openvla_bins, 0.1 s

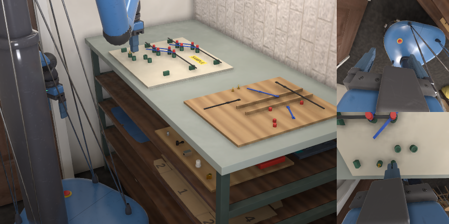R -144 -270 1971, 4 89 46, 59 35 -73, 2. L -472 -2 1942, 4 89 46, 79 26 -56, 94. Base. Camera 1508, -4 -89 -46

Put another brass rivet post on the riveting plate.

128 131 130 128 128 128 2 128 128 128 128 128 128 255 128 128 128
